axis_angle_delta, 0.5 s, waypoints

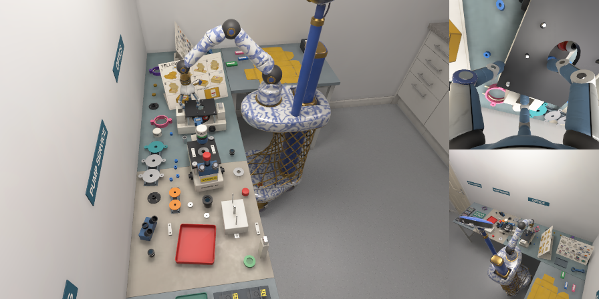R 531 -53 951, -6 5 -100, 5 100 4, 75, tips 0 -43 146, 42 24 147, -38 23 146. Base. Camera 507 1347 2093, -9 -66 -75, -99 13 0

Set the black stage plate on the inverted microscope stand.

position: -0.1 0.0 0.1; rotation: -0.78 0.47 -0.41 1.2; gripper: 7.9; thumb: 0.0 -0.3 0.0; index: 0.2 0.1 0.0; middle: -0.2 0.1 0.0
base: 0.0 0.0 0.0
